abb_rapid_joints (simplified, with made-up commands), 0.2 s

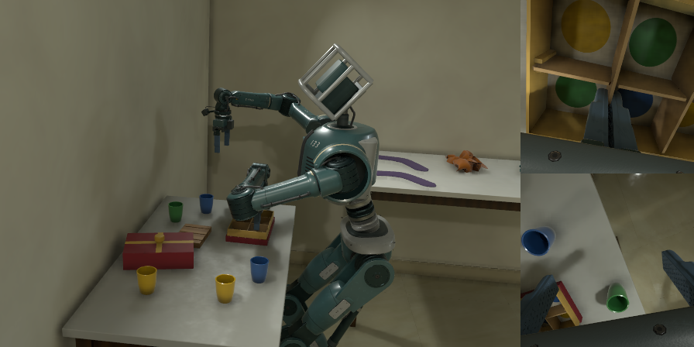R joints 118 64 -107 92 -78 98 -139, 459 -383 240, -1 0 -100, -25 -97 0, 110. L joints 72 9 -91 112 71 -92 94, 299 -39 39, 1 -1 -100, -14 -99 0, 2. Torso joints 321. Base. Camera 298 1765 829, 0 -95 -31, -100 -1 5
T_ROB_R: MoveAbsJ [118.1,64.2,-107.1,92.2,-77.7,98.2,-138.6], v10, fine, tool0;
T_ROB_R: g_MoveTo 110.0;
T_ROB_L: MoveAbsJ [71.8,9.3,-91.5,111.8,71.3,-92.3,94.4], v10, fine, tool0;
T_ROB_L: g_MoveTo 1.8;
Set_torso [321.5];
Set_base [0.0,0.0,0.0];

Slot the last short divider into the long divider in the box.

T_ROB_R: MoveAbsJ [118.0,64.1,-107.2,92.1,-77.7,98.2,-138.6], v10, fine, tool0;
T_ROB_L: MoveAbsJ [71.2,9.3,-92.0,111.4,70.9,-91.9,94.1], v20, fine, tool0;
T_ROB_L: g_MoveTo 0.0;
Set_base [-0.2,0.0,0.0];
